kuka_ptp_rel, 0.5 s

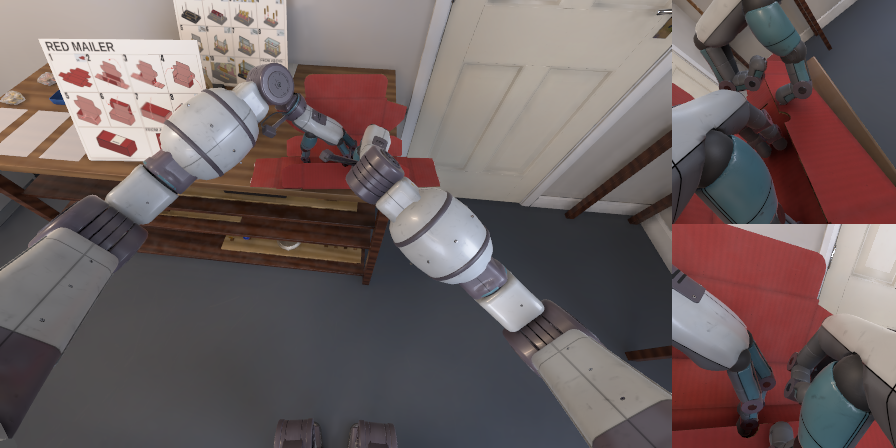R joints 57 25 -44 115 -12 -81 79, 764 -51 835, 46 18 -87, 83 -43 35, 5, tips 24 23 133, 29 44 90, 8 54 92. L joints 80 29 -50 85 79 -73 -53, 784 45 803, 12 -1 -99, -1 100 -1, 96, tips 23 0 154, 31 -116 155, 6 -118 154. Torso joints 407. Base. Camera 216 2 1345, 54 2 -84, 3 -100 0

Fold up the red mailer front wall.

R: GRIP(4.7)
L: PTP_REL {A1 0.29, A2 -0.03, A3 0.04, A4 -0.04, A5 0.04, A6 -0.37, A7 0.29}
L: GRIP(99.4)
L: SET_thumb({thumb_x -2.0, thumb_y 4.6, thumb_z -0.4})
L: SET_index({index_x -2.3, index_y -3.3, index_z -0.5})
